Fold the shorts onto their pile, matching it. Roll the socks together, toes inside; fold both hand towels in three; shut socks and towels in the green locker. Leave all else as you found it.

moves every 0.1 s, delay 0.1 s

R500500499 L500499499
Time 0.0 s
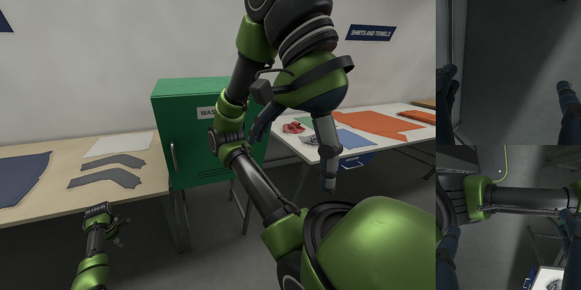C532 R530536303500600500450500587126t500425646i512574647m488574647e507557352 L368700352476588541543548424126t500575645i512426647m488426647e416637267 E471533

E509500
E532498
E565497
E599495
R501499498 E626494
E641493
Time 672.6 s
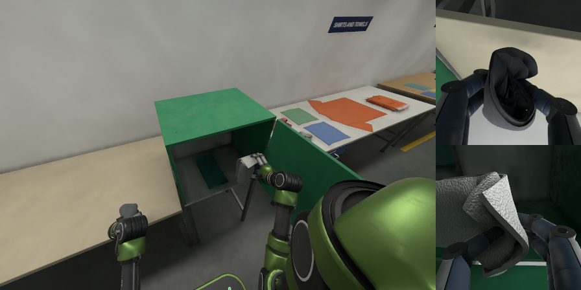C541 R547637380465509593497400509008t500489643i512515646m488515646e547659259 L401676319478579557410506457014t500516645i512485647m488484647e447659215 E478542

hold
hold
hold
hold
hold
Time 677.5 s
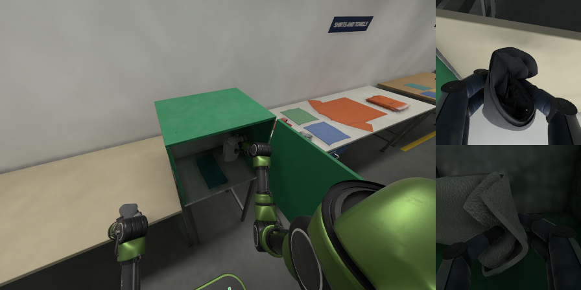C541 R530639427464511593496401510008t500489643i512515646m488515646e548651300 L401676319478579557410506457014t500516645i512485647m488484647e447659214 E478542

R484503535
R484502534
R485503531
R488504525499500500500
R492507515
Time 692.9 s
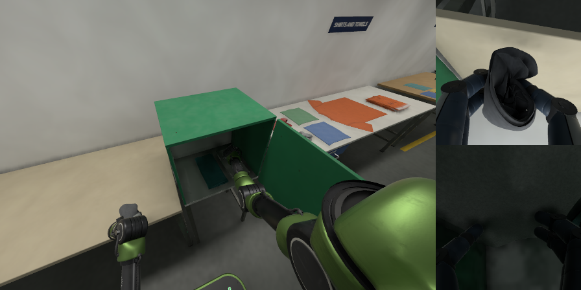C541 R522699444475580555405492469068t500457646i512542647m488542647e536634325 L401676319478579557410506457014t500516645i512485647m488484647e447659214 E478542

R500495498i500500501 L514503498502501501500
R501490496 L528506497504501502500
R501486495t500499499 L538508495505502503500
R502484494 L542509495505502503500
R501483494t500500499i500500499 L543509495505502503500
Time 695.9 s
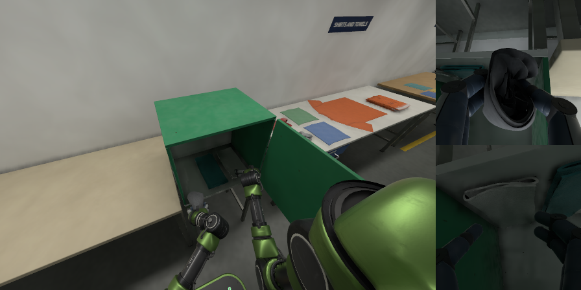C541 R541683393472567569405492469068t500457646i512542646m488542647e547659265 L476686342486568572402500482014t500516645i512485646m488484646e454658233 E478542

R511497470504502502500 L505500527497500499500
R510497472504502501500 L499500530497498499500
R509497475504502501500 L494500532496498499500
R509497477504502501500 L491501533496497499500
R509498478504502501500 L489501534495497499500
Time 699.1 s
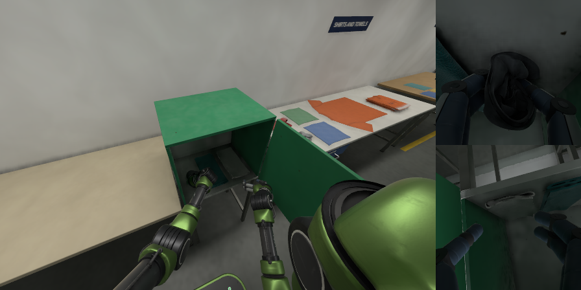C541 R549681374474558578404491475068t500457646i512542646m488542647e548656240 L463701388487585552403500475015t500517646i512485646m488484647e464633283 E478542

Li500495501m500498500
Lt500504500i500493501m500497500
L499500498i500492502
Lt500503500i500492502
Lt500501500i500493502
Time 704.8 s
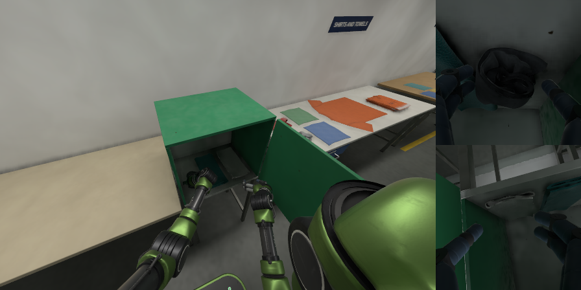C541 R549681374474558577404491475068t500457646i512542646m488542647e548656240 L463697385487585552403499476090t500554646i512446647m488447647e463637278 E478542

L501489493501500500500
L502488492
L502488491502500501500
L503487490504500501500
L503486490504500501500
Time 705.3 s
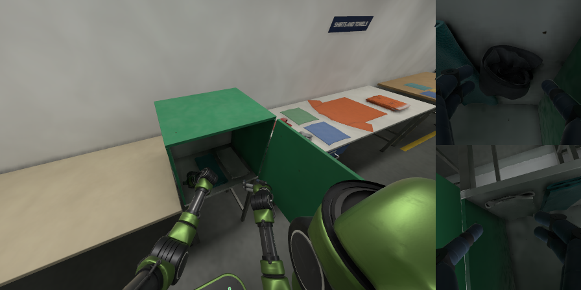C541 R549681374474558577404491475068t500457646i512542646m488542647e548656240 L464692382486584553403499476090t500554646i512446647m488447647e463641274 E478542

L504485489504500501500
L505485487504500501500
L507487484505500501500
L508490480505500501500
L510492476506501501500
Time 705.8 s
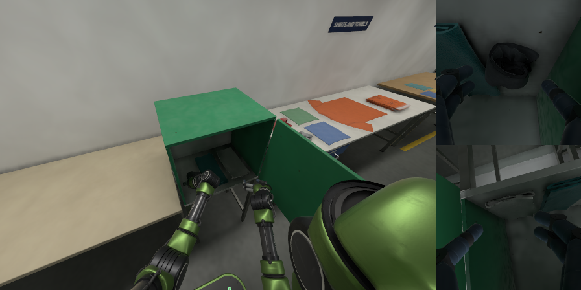C541 R549681374474558577404491475068t500457646i512542646m488542647e548656240 L466686377485580558403500476090t500554646i512446647m488447647e462645267 E478542

L513493473507501502500
L514494471507502502500
L515494471507501502500
L514494471507502501500
L514494470506502501500
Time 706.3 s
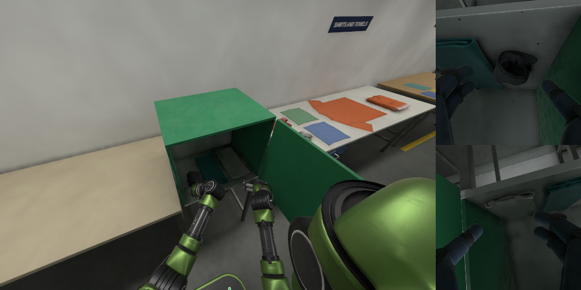C541 R549681374474558578404491475068t500457646i512542646m488542647e548656240 L472684367485574566403499478090t500554646i512446647m488447647e462651255 E478542

L511495475505501501500
L507497484
hold
L500499498501500500500
hold
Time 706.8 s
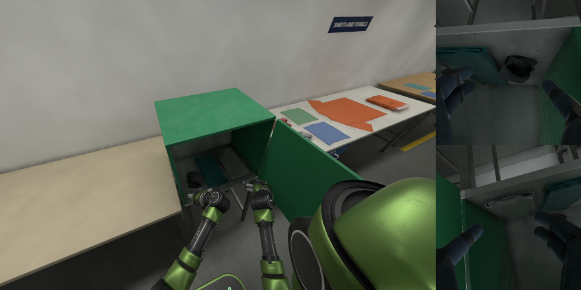C541 R549681374474558578404491475068t500457646i512542646m488542647e548657240 L476682360485570570402499479090t500554646i512446647m488447647e461653249 E478542

hold
hold
hold
hold
L499500498
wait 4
B495500500
B487499500
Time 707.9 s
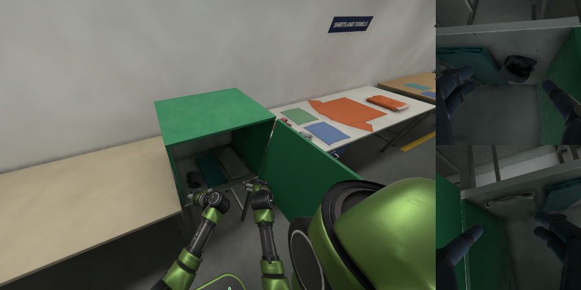C541 R549681374474558577404491475068t500457646i512542646m488542647e548656240 L476682359485570570402500479090t500554646i512446647m488447647e461654248 E478542

B476499500
B467498500
B457498500
B449498500
L500499499 B442498500
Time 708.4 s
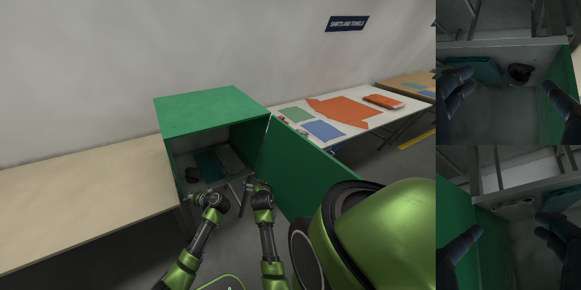C541 R550681373474558577404491475068t500457646i512542646m488542647e549656236 L476682359485570570402500479090t500554646i512446647m488447647e462654245 E478542

B437497500
B433497500
B429497500
B427497500
B427496501
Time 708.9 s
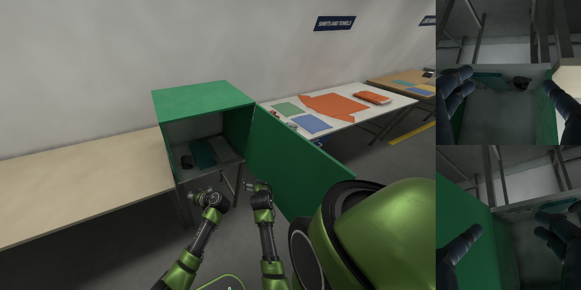C541 R550681373474558577404491475068t500457646i512542646m488542647e549656236 L476682359485570570402500479090t500554646i512446647m488447647e462654245 E478542

B429496501
B431497500
B435497500
B440497500
B446497500
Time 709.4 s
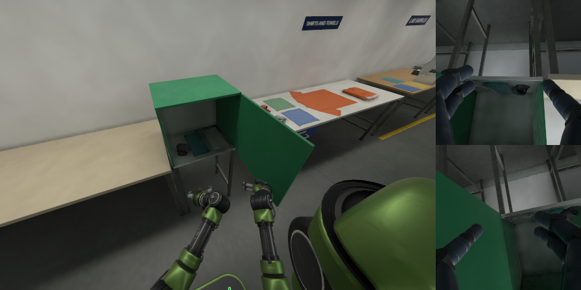C541 R549681374474558578404491475068t500457646i512542646m488542647e549657238 L475682360485570570402500479090t500554646i512446647m488447647e462654247 E478542

B454498500
B463499500
B472499500
B482499500
B492499500
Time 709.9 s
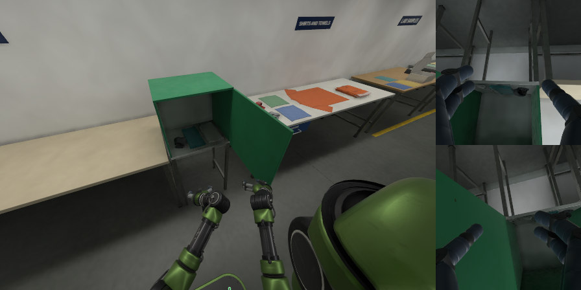C541 R549681374474558578404491475068t500457646i512542646m488542647e547657241 L475682360485570570402500479090t500554646i512446647m488447647e460654249 E478542

hold
hold
hold
hold
hold
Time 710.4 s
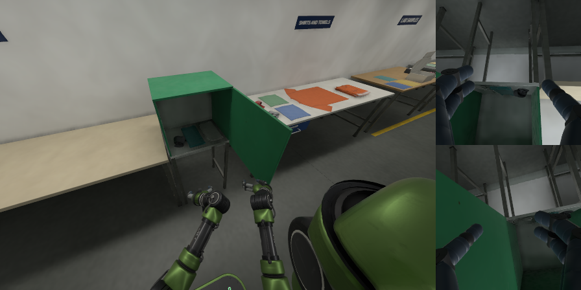C541 R550681374474558577404491475068t500457646i512542646m488542647e548656240 L476683359485570570402500479090t500554646i512446647m488447647e461654248 E478542

hold
hold
hold
hold
hold
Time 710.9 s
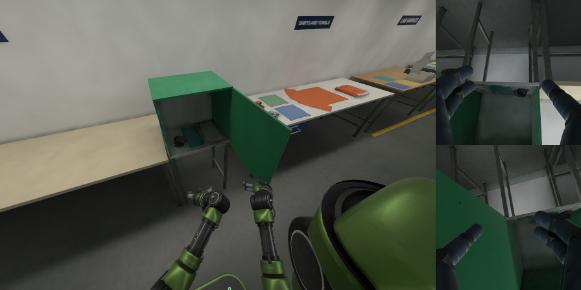C541 R549681374474558577404491475068t500457646i512542646m488542647e548656240 L476682359485570570402500479090t500554646i512446647m488447647e461654249 E478542

hold
R500500499 L500500499
R500505499e500506501 L499505499e500505500
R499512499e500513501 L499512499e500512500
R499520499e500521500 L499520499e500521500
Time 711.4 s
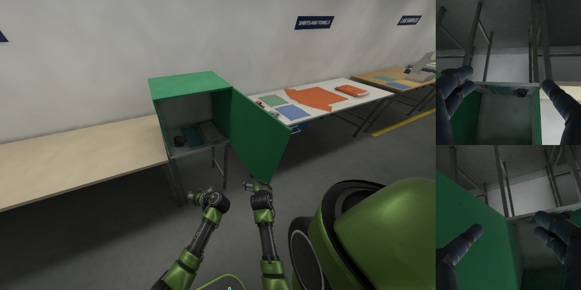C541 R550681374474558578404491475068t500457646i512542646m488542647e548657240 L476683360485570570402500479090t500554646i512446647m488447647e460654249 E478542

R499526499e500525500 L500527499e500525500
R500531499e500527500 L500531499e500527500
R500530499e500527500 L500530499e500527500
R500528499e500527500 L500528499e500527500
R499525499e500527500 L499526499e500527500
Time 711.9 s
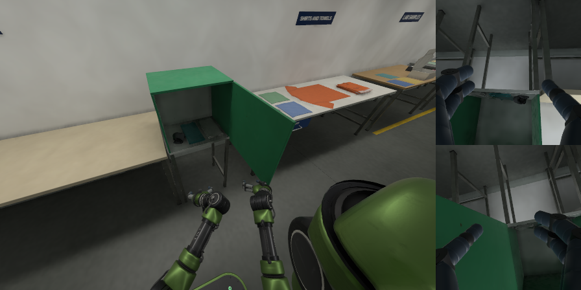C541 R549683374474558577404491475068t500457646i512542646m488542647e548656240 L476684360485570570402500479090t500554646i512446647m488447647e460654249 E478542

R499525499e500527500 L499526499e500527500
R499526499e500527500 L499526499e500527500
R500527499e500527500 L500527499e500527500
R500526499e500527500 L500526499e500527500
R500526499e500527500 L500526499e500527500
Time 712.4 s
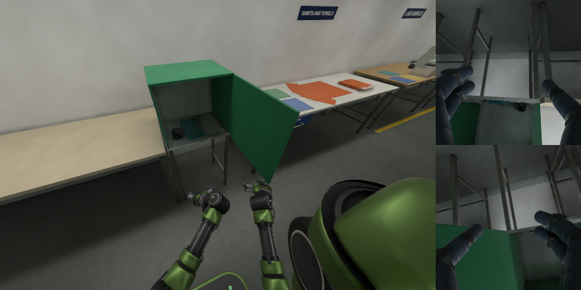C541 R549683374474558578404491475068t500457646i512542646m488542647e548656240 L476684360485570570402500479090t500554646i512446647m488447647e460654249 E478542

R499525499e500527500 L500525499e500527500
R499526499e500527500 L499526499e500527500
R499524499e500527500 L499525499e500527500
R500520499e500527501 L499520499e500527500
R500512499e500521501 L500513499e500520501
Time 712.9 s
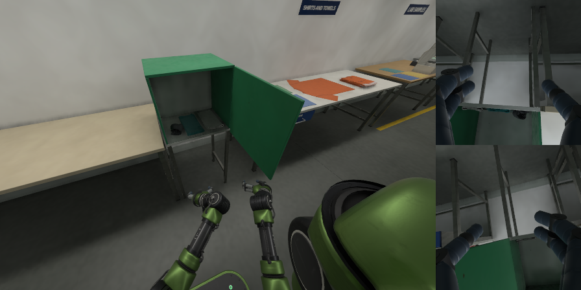C541 R549682374474558578404491475068t500457646i512542646m488542647e548656240 L476684360485570570402500479090t500554646i512446647m488447647e460654249 E478542

hold
L500501499
hold
hold
E498494
E495477
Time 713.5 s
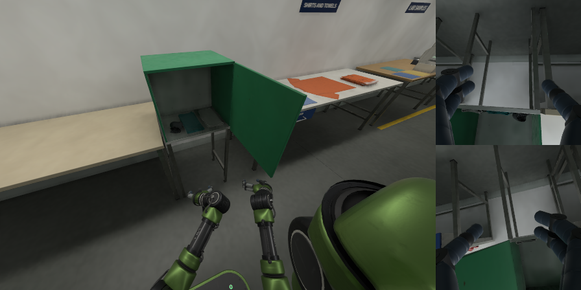C541 R549681374474558577404491474068t500457646i512542646m488542647e548657240 L475682359485570570402500479090t500554646i512446647m488447647e461654249 E478542

E492461
E491457
hold
hold
hold
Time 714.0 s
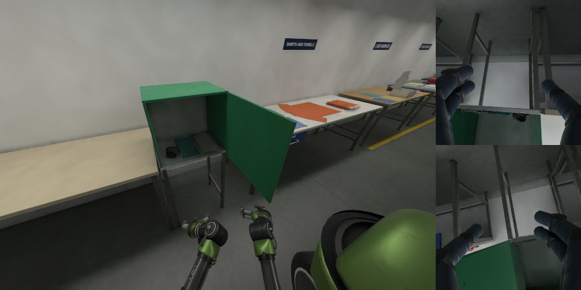C532 R544684374472558577405491471068t500457646i512542646m488542647e547660240 L471686357482570569403500476090t500554646i512446647m488447647e460657245 E476532

hold
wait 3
R511498484495504504500t500505500i500495500m500495500 L495499499
R523496470490508507500 L490500499501499499500
R532493460487509511500t500505500i500495500m500495500 L483501499501497498500
R534492461487507512500i500498500m500498500 L477503499501496496500
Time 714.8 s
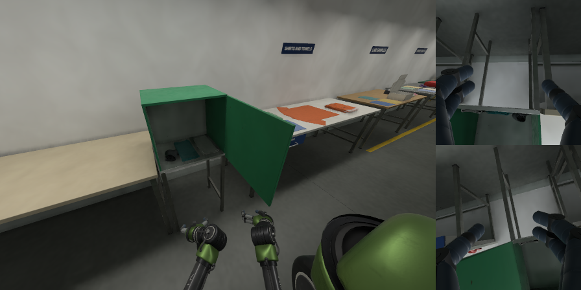C531 R549684368473561574404485477060t500461646i512538646m488538647e545659236 L469686356482570570403500475090t500554646i512446647m488447647e459657245 E476532

R534492466489503513500t500507498i500494499m500494499 L469505499501494495500
R533491472491500512500t500503499i500498500m500498499 L461507499501493494500
R531489478494496512500t500499500m500499500 L454509498502491493500
R529486483496494512500t500498501 L449510497502490492500
R527486487498491511500 L446510495503488491500
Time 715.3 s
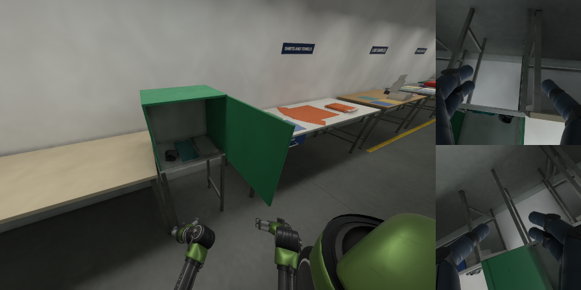C531 R562680356463565566408465482053t500464645i512535646m488535646e536659239 L455689357481570569406508466090t500554646i512446647m488447647e454659242 E476532

R524486490500490510500 L446510493503488491500
R520486492502490507500 L449509492503489492500
R516487494503491505500 L453508491503490493500
R513488495503492504500 L458507490503491494500
R511489497503493504500 L462506490503492494500
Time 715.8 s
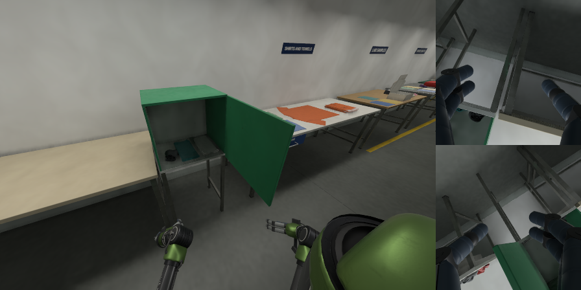C531 R571675352447559560416455470054t500464646i512535646m488535647e536661249 L433693354479570569415521452090t500554646i512446647m488447647e448660238 E476532

R509490497503493504500 L464505490503492494500
R508490498503493503500 L464505489503492495500
R507490497504492503500 L465504488503492495500
R507489498504492502500 L464504487503491495500
R507489498505492502500 L465505486504491494500
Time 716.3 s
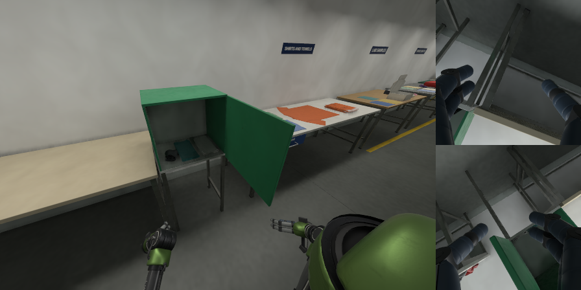C531 R575671351438554557422452459054t500464646i512535646m488535647e539662255 L418695350477568569422530444090t500554646i512446647m488447647e445661235 E476532

R508489498505492502500 L465504485504491494500
R508489499505492502500 L465504484505491494500
R509490499505492502500 L465503483504491495500
R509490500506491502500 L466504482504491495500
R510489500506491502500 L467503482505491495500
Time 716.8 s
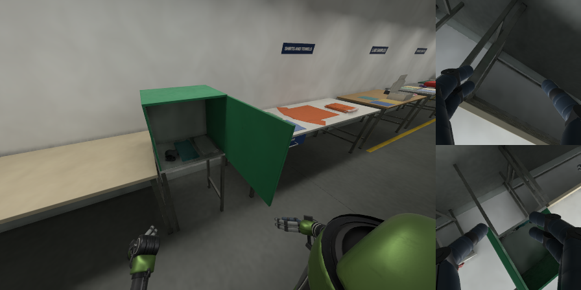C531 R578666351430548552429454447054t500464646i512535646m488535647e544663261 L404697343473567570433539437090t500554646i512446647m488447647e443662230 E476532

R510489500506491501500 L468502481505490495500
R510488500506492501500 L468503480505490495500
R510489501506492501500 L469502480505490495500
R511488502507492501500 L469502479505491495500
R513487503507492501500 L469501477505491495500
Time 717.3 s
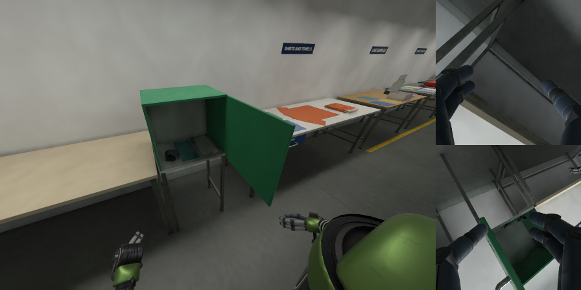C531 R582662352423542547437457435054t500464646i512535646m488535647e551663266 L390698336469564571445549432090t500554646i512446647m488447647e443662226 E476532

R515485504508491501500 L467502474506490495500
R518483506509489502500 L464501470507488494500
R520480509511486502500 L461501466509485494500
R523475512513484503500 L460500462510483493500
R525472515514484503500 L460500461511483494500
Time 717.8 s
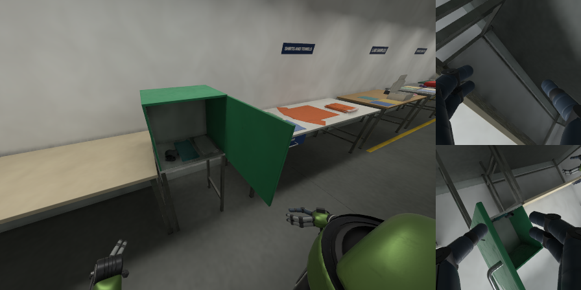C531 R588655354415535539450465421054t500464646i512535646m488535647e563661274 L375699324462559571462560430090t500554646i512446647m488447647e444663220 E476532

R527468519515484504500 L463499460510484494500
R527466522514484504500 L466499462510485495500
R525464525514485505500 L471498465509486496500
R522464526513485505500 L476499469508488497500
R517465525511488505500 L481498475506491498500
